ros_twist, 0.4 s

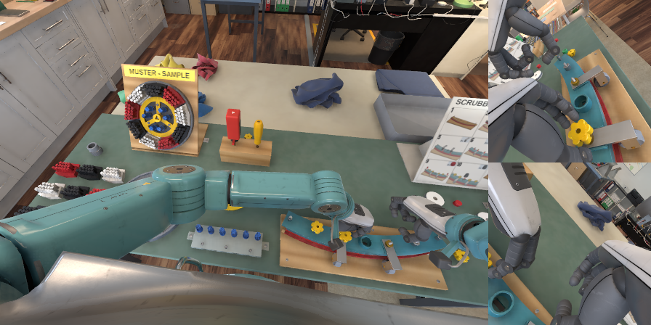R 320 -350 143, 0 0 -100, 99 17 0, 13, tips 17 27 106, 17 67 108, 7 44 74. L 295 -236 100, -11 -3 -99, -27 96 0, 38, tips 15 -20 125, 24 -73 126, 6 -73 125. Base. Camera 102 10 650, 57 8 -82, 14 -99 0

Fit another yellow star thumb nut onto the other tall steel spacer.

right_twist: {linear: {x: 0.000, y: 0.000, z: 0.000}, angular: {x: 0.00, y: 0.00, z: 0.00}}
right_gripper: {position: 0.013}
right_thumb: {thumb_x: 0.000, thumb_y: 0.000, thumb_z: 0.000}
right_index: {index_x: 0.000, index_y: 0.000, index_z: 0.000}
right_middle: {middle_x: 0.000, middle_y: 0.000, middle_z: 0.000}
left_twist: {linear: {x: 0.037, y: 0.183, z: 0.058}, angular: {x: 0.05, y: -0.10, z: 0.56}}
left_gripper: {position: 0.039}
left_thumb: {thumb_x: 0.000, thumb_y: 0.000, thumb_z: 0.000}
left_index: {index_x: 0.000, index_y: 0.000, index_z: 0.000}
left_middle: {middle_x: 0.000, middle_y: 0.000, middle_z: 0.000}
cmd_vel: {linear: {x: 0.000, y: 0.000}, angular: {z: 0.000}}
